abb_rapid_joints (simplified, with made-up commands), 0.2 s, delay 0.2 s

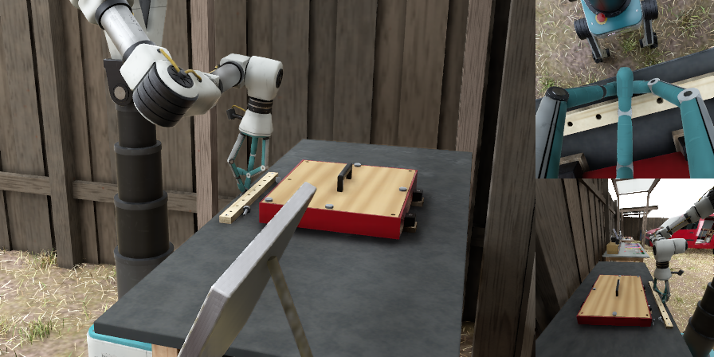R joints 48 27 -89 123 58 -93 49, 302 10 20, -18 0 -98, 69 71 -12, 22, tips 0 -8 200, 8 6 201, 29 -17 160. Torso joints 485. Base. Camera 883 -1418 521, -33 90 -30, 94 34 0
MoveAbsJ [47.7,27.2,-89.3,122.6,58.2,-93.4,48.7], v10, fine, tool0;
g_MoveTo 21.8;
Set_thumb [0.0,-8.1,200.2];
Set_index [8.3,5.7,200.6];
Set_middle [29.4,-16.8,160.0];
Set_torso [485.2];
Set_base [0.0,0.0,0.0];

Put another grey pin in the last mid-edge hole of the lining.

MoveAbsJ [49.1,27.6,-87.7,126.1,60.5,-96.0,50.8], v100, fine, tool0;
g_MoveTo 6.7;
Set_thumb [0.0,-0.3,197.9];
Set_index [3.7,-2.3,198.1];
Set_middle [29.5,-16.9,160.6];
Set_base [-0.2,0.0,0.0];
